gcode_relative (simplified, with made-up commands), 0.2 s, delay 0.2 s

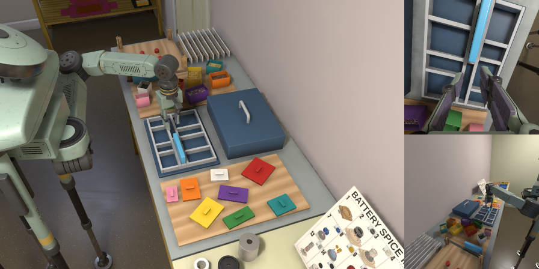R 532 245 109, 0 -1 -100, -89 -45 0, 33. Base. Camera 602 -815 1082, 3 71 -70, 100 -5 -1

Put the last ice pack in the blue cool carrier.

G91 G1 X-11.6 Y37.4 Z2.2 A0.2 B-0.2 C8.6 S32.5
